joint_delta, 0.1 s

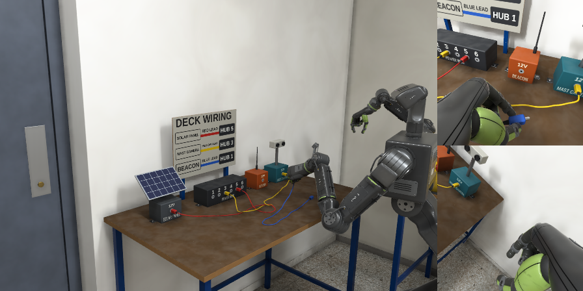R joints 143 88 -101 119 -87 94 -150, 360 -391 284, 0 1 -100, 100 0 0, 17, tips 15 24 124, 15 70 126, 7 44 74, -10 40 66, -21 39 60. L joints 33 17 -30 120 15 -89 80, 518 54 90, 27 -59 -76, -91 -42 0, 2, tips 16 -35 124, 16 -59 126, 6 -44 68, -10 -40 60, -21 -39 54. Torso joints 344. Base. Camera -268 1787 692, 57 -79 -23, -81 -59 0

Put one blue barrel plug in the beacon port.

R500499500500500500500499t500501500i500500500m500500500r500500500l500500500 L516463474469402463566498t501491497i502510497m500500497r500499498l500500498 B500500500
